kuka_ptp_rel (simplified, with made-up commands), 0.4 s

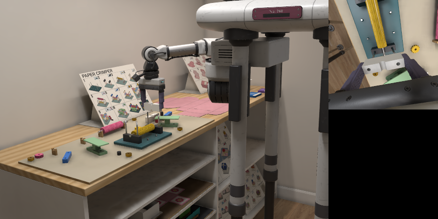R joints 76 108 -82 124 -70 87 -41, 621 -71 1008, 0 0 -100, 100 0 0, 83. Torso joints 642. Base. Camera -369 1233 1381, 56 -79 -23, -82 -57 -4

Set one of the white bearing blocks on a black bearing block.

PTP_REL {A1 -0.27, A2 -0.32, A3 -0.79, A4 0.21, A5 -0.71, A6 -0.51, A7 0.27}
GRIP(73.1)
